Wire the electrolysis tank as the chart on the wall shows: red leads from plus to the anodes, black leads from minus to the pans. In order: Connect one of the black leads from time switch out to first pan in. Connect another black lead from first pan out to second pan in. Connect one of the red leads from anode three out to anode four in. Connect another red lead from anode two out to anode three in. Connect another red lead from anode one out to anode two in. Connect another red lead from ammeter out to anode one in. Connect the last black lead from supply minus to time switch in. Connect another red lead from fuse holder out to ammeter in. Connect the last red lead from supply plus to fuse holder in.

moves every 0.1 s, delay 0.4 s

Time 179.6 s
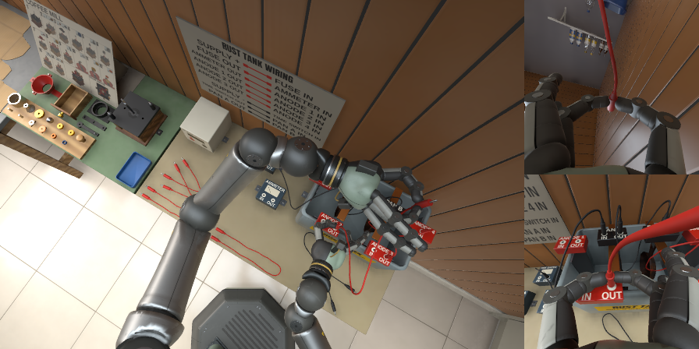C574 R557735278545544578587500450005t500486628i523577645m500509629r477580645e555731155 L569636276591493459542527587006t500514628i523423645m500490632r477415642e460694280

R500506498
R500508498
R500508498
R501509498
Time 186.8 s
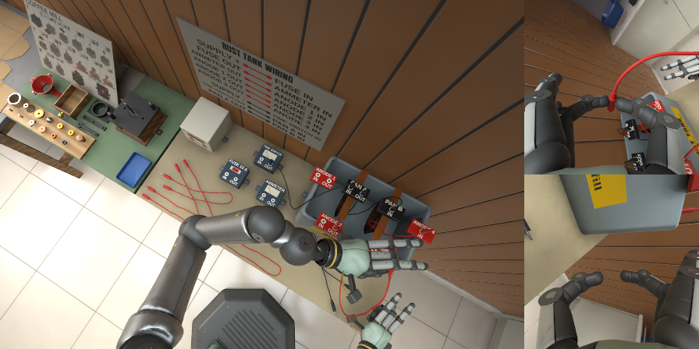C574 R598769218556540573528409529022t500479629i523601631m500519631r477600631e590715101 L572683249593532483463583458006t500514628i523423645m500490632r477415642e455713268

L503512503491494504500
L502510502492495503500
L503510502492495503500
L504513504490493504500
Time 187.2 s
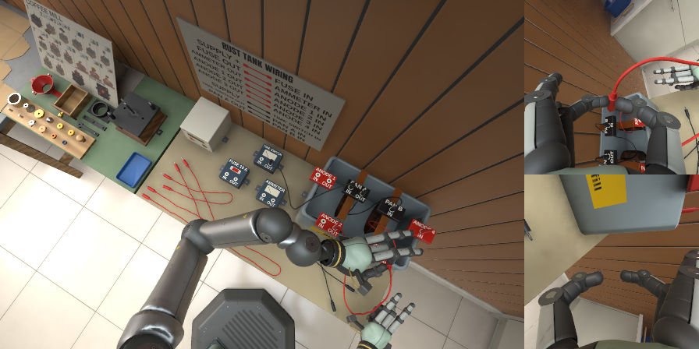C574 R598769218556540573528409529022t500479629i523601631m500519631r477600631e590715101 L575692251592538486463567436006t500514628i523423645m500490632r477415642e457716266

L505516505488491505500
L505518506487490505500
L506519506486489505500
L506519506485489505500
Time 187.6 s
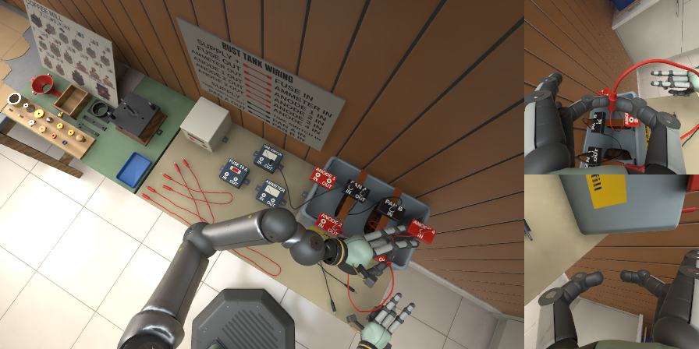C574 R598769218556540573528409529022t500479629i523601631m500519631r477600631e590715101 L576697253590541489465556425006t500514628i523423645m500490632r477415642e458717264

L506518506486489505500
L506520506486489505500
L506520506486489505500
L505519506486488504500
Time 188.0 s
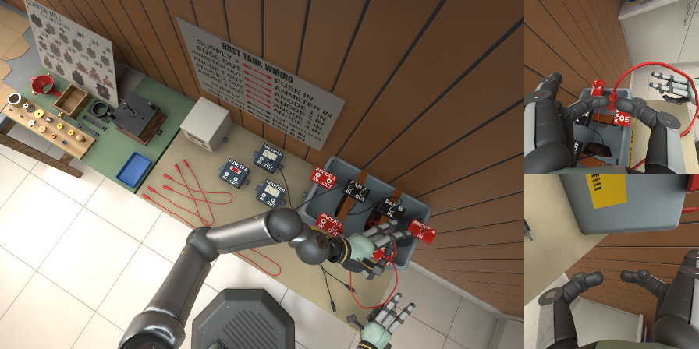C574 R598769218556540573528409529022t500479629i523601631m500519631r477600631e590715101 L579705256589546493474537411006t500514628i523423645m500490632r477415642e459720261

L505518506487488504500e510510484
L504515504490490503500e510509484
L502511502493493502500e506506490
L500505501496496501500
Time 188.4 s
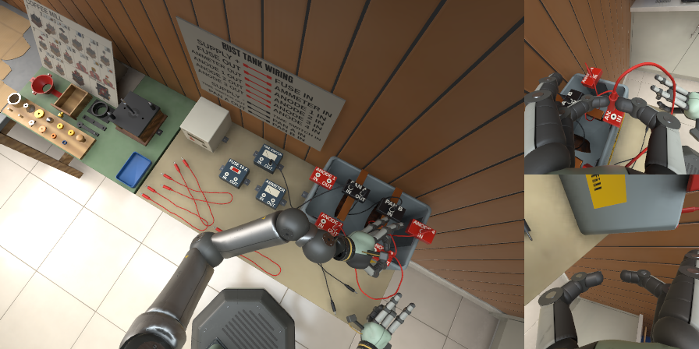C574 R598769218556540573528409529022t500479629i523601631m500519631r477600631e590715101 L582714259586551497487515402006t500514628i523423645m500490632r477415642e461723257

hold
hold
hold
hold
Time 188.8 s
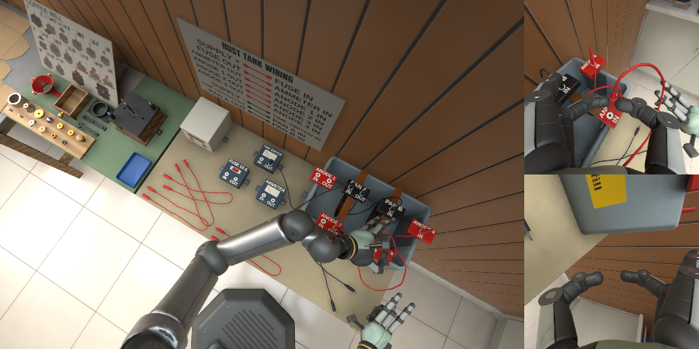C574 R598769218556540573529409529022t500479629i523601631m500519631r477600631e590715101 L584721261584554500500500400006t500514628i523423645m500490632r477415642e464726253

hold
R498499500 L498499501
R498500501 L498499502
hold
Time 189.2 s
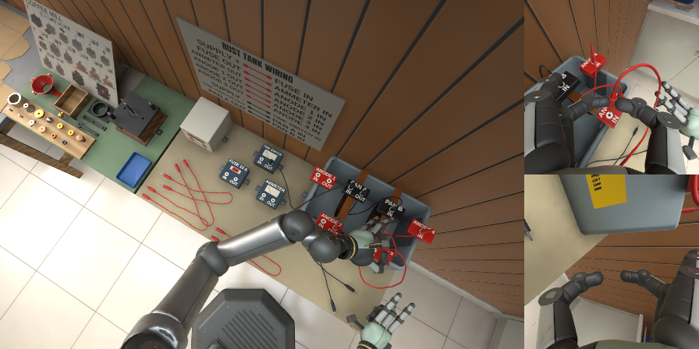C574 R598769218556540573528409529022t500479629i523601631m500519631r477600631e590715101 L584721261584554500501500400006t500514628i523423645m500490632r477415642e464726253

hold
hold
L495512499499500507500t500493496i500499500m500511494
L493523498499500513500t500492494m500514491
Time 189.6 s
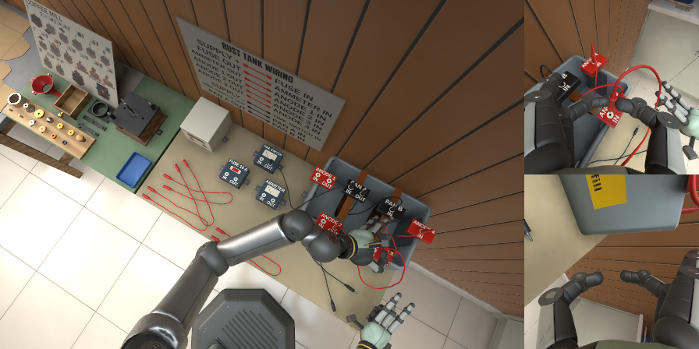C574 R598769219556540573528409529022t500479629i523601631m500519631r477600631e590716102 L584721262584554500500500400006t500514628i523423645m500490632r477415642e464726253

L495520499499500510500t500490494m500516490
L497512499t500488492m500519487
L498505499500500501500t500489493i500501500m500518488
Lt500491494m500514491
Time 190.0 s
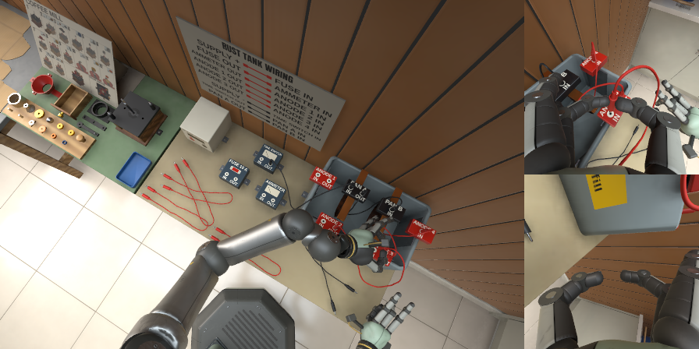C574 R598769219556540573528409529022t500479629i523601631m500519631r477600631e590716102 L583725262580560500501499400006t500514628i523422645m500490632r477415642e466724254

hold
hold
L499499500503500506500e509486512
L498499499505500512500e518472523
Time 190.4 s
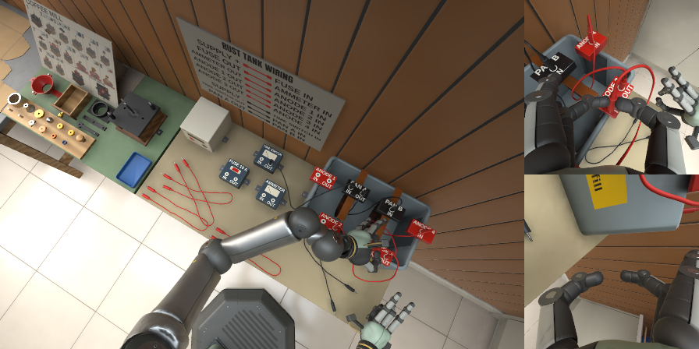C574 R598769219556540573528409529022t500479629i523601631m500519631r477600631e590716102 L582730261576565499501498400006t500514628i523423645m500490632r477415642e466724254

L498499500506500513500t500490494m500516490e522465525
L498500501505500512500e519467523
L498500502503500507500t500489492i500499500m500519487
Lt500487491m500522485
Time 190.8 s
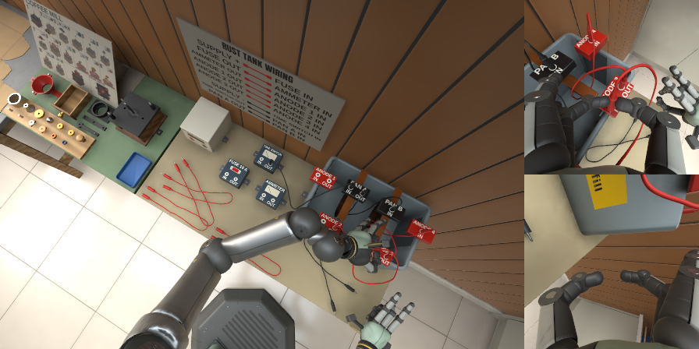C574 R598769219556540573528409529022t500479629i523601631m500519631r477600631e590715102 L582730261572569501501501400006t500514628i523423645m500490632r477415642e470718259

Lt500490493i500501501m500517489r500501500
Lt500491495m500515491
Li500501500
L500501499498500495500r500502501e486505502
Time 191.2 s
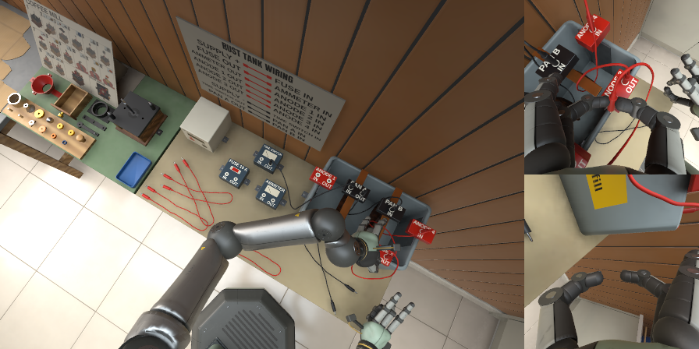C574 R598769219556540573529409529022t500479629i523601631m500519631r477600631e590716102 L582731262562578505500506400006t500514628i523422645m500490632r477415642e474710265

L501502499495500489500t500491494r500503502
L499505500496500490500t500490493m500517489
L498506500t500488492i500499500m500520486r500502501
L499505500t500490493i500501500m500516489
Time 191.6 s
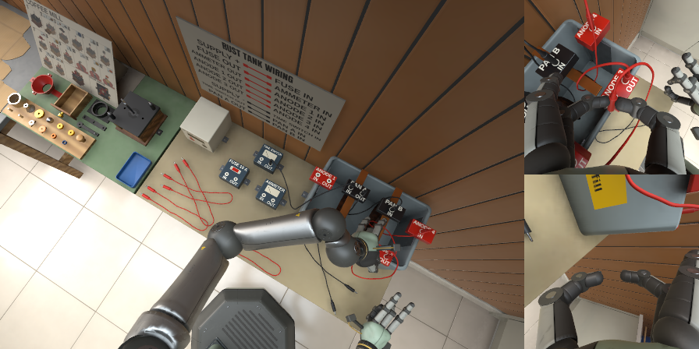C574 R598769219556540573529409529022t500479629i523601631m500519631r477600631e590715102 L582730261563577505500506400006t500514628i523424646m500491632r477416643e472710265

Lt500491494i500501500m500514491r500500499
Li500501500
Li500499500r500501500
Lr500503501
